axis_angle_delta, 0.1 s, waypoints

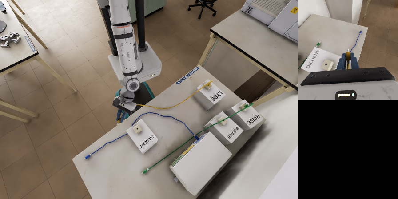R 428 -223 217, 38 -57 -73, -81 -59 4, 14. Base. Camera 689 -173 927, -38 19 -91, 45 89 0

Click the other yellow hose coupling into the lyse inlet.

position: 3.5 11.0 -1.9; rotation: 0.45 0.21 0.87 25.6; gripper: 0.0
base: 0.0 0.0 0.0
